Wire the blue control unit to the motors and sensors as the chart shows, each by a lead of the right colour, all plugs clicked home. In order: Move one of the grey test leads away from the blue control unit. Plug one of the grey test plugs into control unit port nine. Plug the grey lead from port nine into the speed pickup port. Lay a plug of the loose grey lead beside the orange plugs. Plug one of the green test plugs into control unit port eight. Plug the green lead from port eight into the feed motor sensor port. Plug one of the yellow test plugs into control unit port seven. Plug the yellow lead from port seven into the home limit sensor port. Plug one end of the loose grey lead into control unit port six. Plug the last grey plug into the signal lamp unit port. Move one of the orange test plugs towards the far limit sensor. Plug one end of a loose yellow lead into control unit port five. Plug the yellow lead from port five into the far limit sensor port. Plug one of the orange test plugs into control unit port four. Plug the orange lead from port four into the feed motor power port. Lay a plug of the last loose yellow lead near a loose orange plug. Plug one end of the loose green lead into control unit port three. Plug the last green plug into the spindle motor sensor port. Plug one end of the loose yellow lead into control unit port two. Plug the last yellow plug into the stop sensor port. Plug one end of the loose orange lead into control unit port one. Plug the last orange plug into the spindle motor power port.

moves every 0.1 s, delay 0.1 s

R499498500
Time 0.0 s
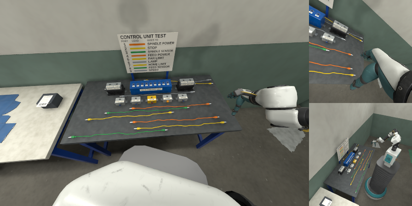C555 R607615330500600500526500597096t515488623i521606624m504606625r487607622l472604602e617515246 E515554

Rm500498500
Ri498500500m500481499r500489501l500498501
Ri496500500m500456485r500458494l502476507
R498499499i495500500m502445462r502437467l506446496
Rm502460457r503450448l507440468
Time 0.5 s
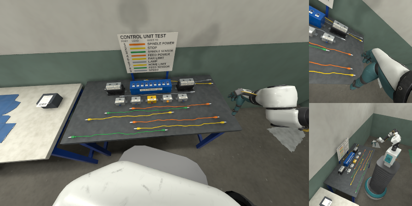C555 R607615330500600500526500597080t515488623i517606624m504560608r488561613l474576609e617515246 E515554

Ri498500500m502483470l505462455
Rl501489465
Rm500499494l500500486
Rt500501500i500499500m500500495r500501495l500501494
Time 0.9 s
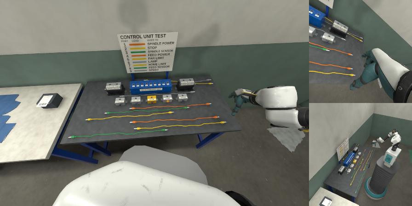C555 R607615330500600500526500596072t515488623i515605624m506543578r490539571l478538563e617515246 E515554

R502499500500502500500t500512501i500489501
R508499499500506500500t500515501i500487501
R514499497500511499500t500513499i500485495
R518500496500514499500t500511493i500486487
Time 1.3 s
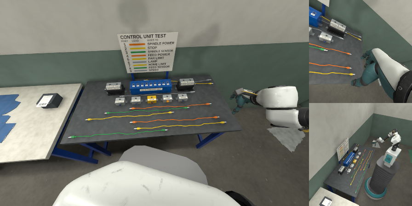C555 R610615330499600500532500595053t515501624i515593625m506543574r490540566l478539560e618515246 E515554

R518500495500514500500t500513484i500487483
R516500496500512500500t501510485i501490489
R510499498500508499500t501510489i501490495
R503499499t501511496i501491499
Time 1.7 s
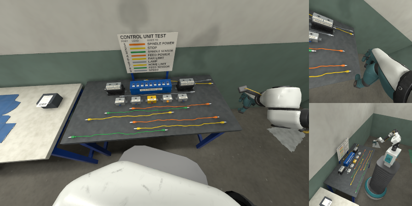C555 R618616328500600500550500587027t516517608i516574608m506543574r490540566l479539560e618516245 E515554

Rt501511499i502488500
R498498500500500500500t501510500i501495500
Ri501495500
hold
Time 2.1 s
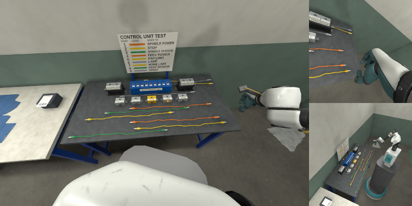C555 R618616328500600500550500586011t517528607i518565608m506543574r490540566l479539560e618516245 E515554

Rt500498499i501494498m500500499r500500499l500501499 B501500506
Ri500499500m500501500l500501500 B502500518
Rt500501499i500497499m500501500 B504501532
Rt501511496i501491496m500500498r500500498l501500498 B506501545
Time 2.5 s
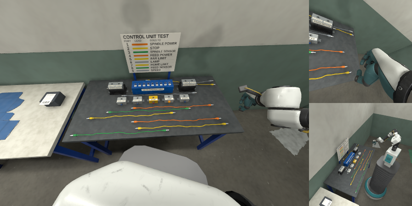C555 R618615328500600500550500586009t517528606i518561607m506544574r490540566l478539560e618516246 E515554

Rt500502500i500499500m500499500r500500501l501500500 B508501556
Rt500500501i499504501m500500501r500500501 B510501565
Rm500500502 B511501571
B511502574
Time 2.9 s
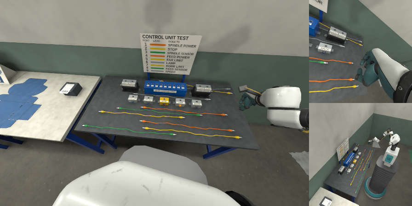C555 R618616328500600500550500586005t518532606i518561607m506544574r490540566l479539560e618516245 E515554

R499499500i500501501 B510502575
B510502574
B509501571
B509501564
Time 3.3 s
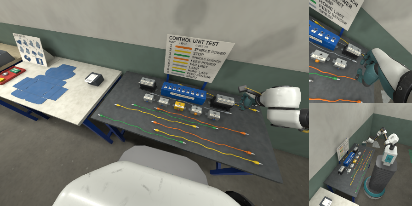C555 R618616328500600500550500586006t518532606i518562608m506543574r490540566l479539560e618516245 E515554

B508501554
B506501542
B504501530
B502500516
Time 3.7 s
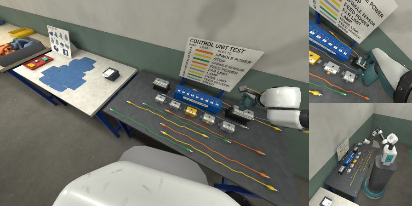C555 R618616328500600500550500586006t518532606i518562608m506543574r490540566l479539560e618516244 E515554

hold
hold
hold
hold
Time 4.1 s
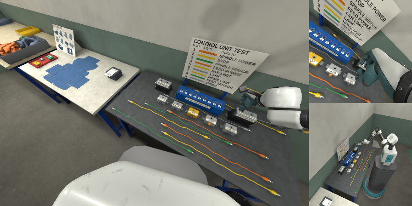C555 R618616328500600500550500586006t518532606i518562608m506543574r490540566l479539560e619516245 E515554

hold
R501498499501503503500
R504498497503506507500
R506497494505509510500
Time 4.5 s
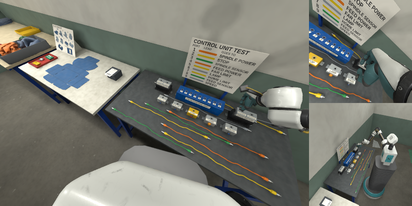C555 R618616328497600501553501585006t518532606i518562608m506543574r490540566l479539560e619516244 E515554

R507497493506511512500
R506497494506512513500
R505498495506512513500
R504498496506511513500
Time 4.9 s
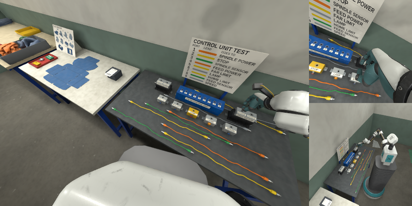C555 R621615326478597513567505574006t518532606i518562608m506543574r490540566l479539560e624525232 E515554

R503499496506511514500
R503499496506510514500
R502500496506510514500
R501500497507510515500
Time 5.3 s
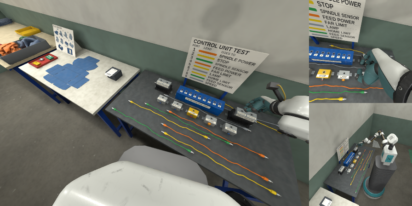C555 R622615325462589526575513564006t518532606i518562608m506543574r490540566l479539560e626534222 E515554

R499500498507510515500
R498499500507509515500
R497500500506509515500
R497500501506508515500
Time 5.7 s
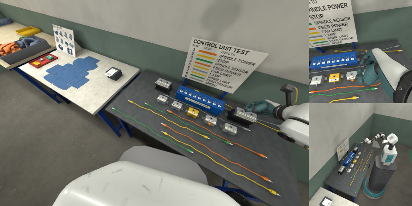C555 R621615325450577539579523557006t518532606i518562608m506543574r490540566l479539560e627543216 E515554

R496500501507508515500
R495500502507508515500
R494500503507508515500
R494499504507507515500e495526490
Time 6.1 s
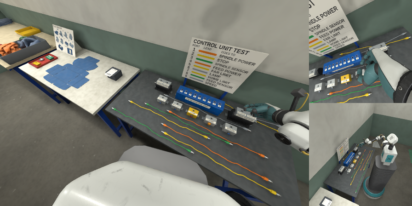C555 R620614326439557555579537549006t518532606i518562608m506543574r490540566l479539560e625557209 E515554

R494499504506507515500
R493499504506506514500
R494499504505504511500
R496499502503502506500
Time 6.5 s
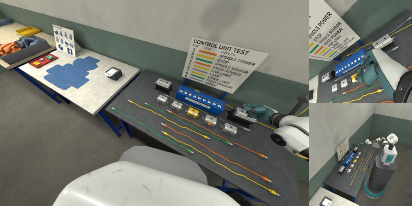C555 R618614328434541563575547547006t518532606i518562608m506543574r490540566l479539560e623566206 E515554

R498499501501501502500
hold
hold
hold
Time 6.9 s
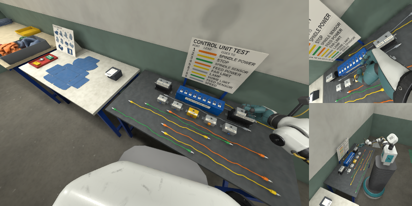C555 R617614328434537565574549547006t518532606i518562608m506543574r490540566l479539560e623569205 E515554

hold
R497498501
hold
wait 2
R500504501498498496500
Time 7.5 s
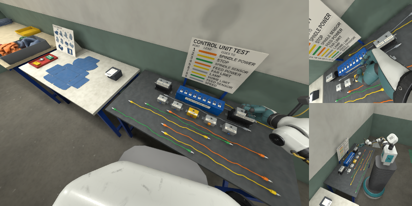C555 R617613328434537565574549547006t518532606i518562608m506543574r490540566l479539560e622569205 E515554

R501511502496496492500
R500517503494494489500
R500521503493493486500
R499524502493492484500
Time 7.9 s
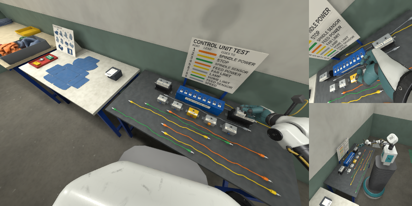C555 R618619329435549558576543549006t518532606i518562608m506543574r490540566l479539560e615589208 E515554

R498524500493492484500
R498523499492492485500
R498523498492493485500
R498524499493493484500
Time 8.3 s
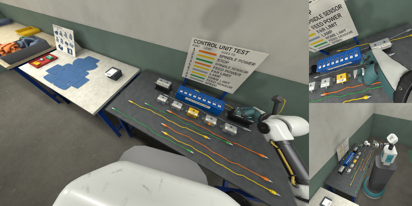C555 R618629328441567546578532553006t518532606i518562608m506543574r490540566l479539560e608601213 E515554

R498524499493492484500
R499524500492492484500
R500523501492493485500
R500524503493492485500
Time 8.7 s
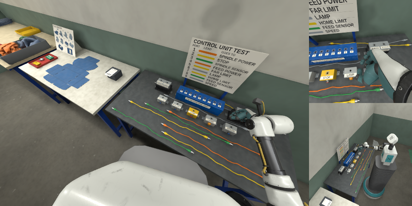C555 R618641327454583532578521559006t518532606i518562608m506543574r490540566l479539560e598613220 E515554

R501524506493492484500
R503524509492492484500
R505524512492492484500
R508525516493492484500
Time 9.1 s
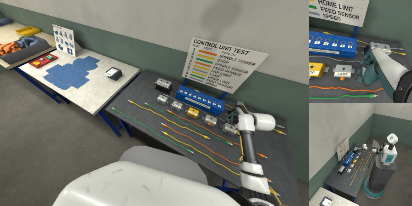C555 R621653329473595515574510567006t518532606i518562608m506543574r490540566l479539560e583622234 E515554

R510525520493493485500
R511524523493493485500
R512524524494494486500
R509523518496496490500
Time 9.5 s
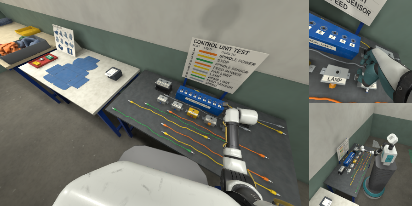C555 R626664337493600503567503574006t518532606i518562608m506543574r490540566l479539560e575623249 E515554

R505522511498497494500
R502517503
R500512500
R499506499
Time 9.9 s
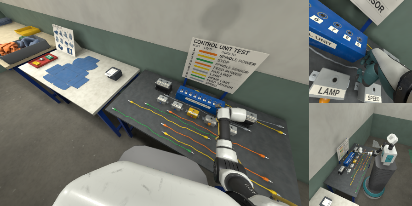C555 R629674341500600499564500577006t518532606i518562608m506543574r490540566l479539560e573622253 E515554

hold
hold
hold
R500499499
hold
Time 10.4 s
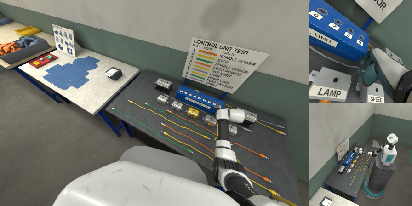C555 R629675341500600500564500576006t518532606i518562608m506543574r490540566l479539560e573622253 E515554

R499498499
hold
R499499500
R502504501
R505508501
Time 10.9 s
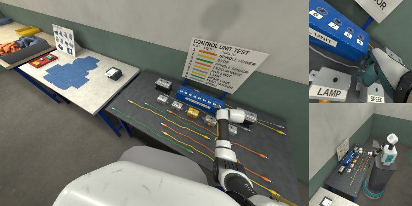C555 R629675341500600500565500576006t518532606i518562608m506543574r490540566l479539560e573622254 E515554

R504511501
R501511500
R498508500
R498505499
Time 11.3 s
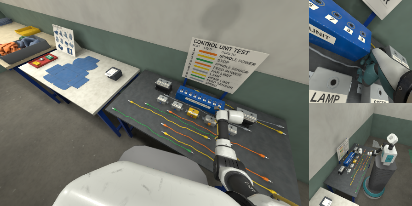C555 R631680342500600500565500576006t518532606i518562608m506543574r490540566l479539560e573621255 E515554

R499502499
hold
hold
hold
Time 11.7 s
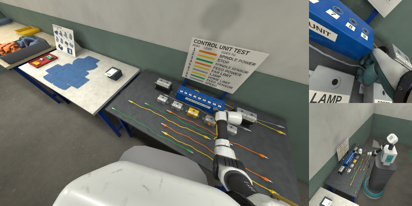C555 R631682342500600500565500576006t518532606i518562608m506543574r490540566l479539560e573621256 E515554

hold
hold
R499497499
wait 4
R500499499
hold
R499499499
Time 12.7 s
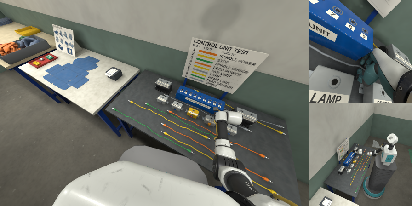C555 R631682341500600500565500576006t518532606i518562608m506543574r490540566l479539560e573621256 E515554

R498499500
hold
hold
hold
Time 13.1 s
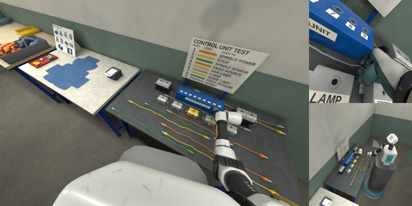C555 R631682342500600500565500576006t518532606i518562608m506543574r490540566l479539560e573621256 E515554

Rt500505500i501495500
hold
Ri500495500
Ri500495500
Ri500495500
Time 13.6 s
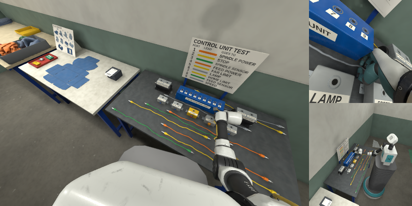C555 R631682342500600500565500576000t518537606i519557608m506543574r490540566l479539560e573621256 E515554

Rt500496500i501495499
Ri501495499
Ri501495499
Ri500496499
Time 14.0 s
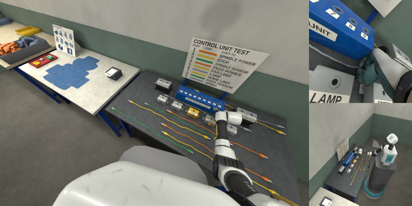C555 R631682342500600500565500576000t518534606i520551608m506543574r490540566l479539560e573621256 E515554

Rt500503499i500499499m500500499r500500499
Rt500506498i500498498m500500497r500500497l500500497
hold
R499496499i501496498m500500497r500500497
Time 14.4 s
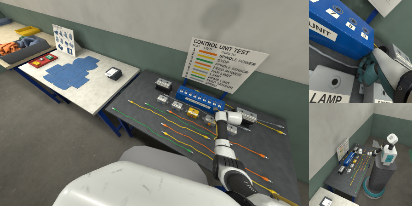C555 R631682342500600500565500576000t518535606i519550608m506543572r490540564l479540557e573621256 E515554

R499494499t500505498m500500497r500500497l500500498
R500492499m500500497r500500497l500500498
R500491500m500500497r500500497l500501498
R499490500500501500500m500500497l501501498
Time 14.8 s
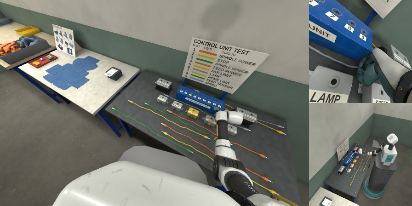C555 R631681342500600500565500576000t518535607i520550608m506544569r490540561l479540555e573621255 E515554

R499489500m500500497r500501498l500501498
R499487499l500501498
R499485499m500501498
R499484500r499501499
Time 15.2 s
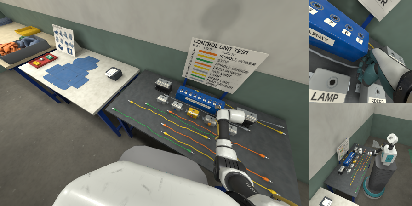C555 R631676342500600500565500576000t518535607i520550608m506544566r490541558l478541553e573621254 E515554

R498486500
R498490500r500501499
hold
hold
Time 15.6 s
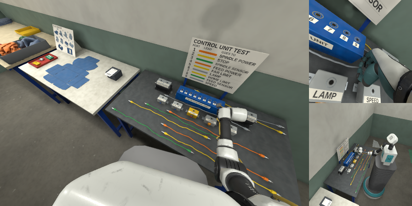C555 R631672342500600500565500576000t518535607i520550608m506545564r490542557l478541552e574622254 E515554

R499487499
R499474499
R500463500
R500456500
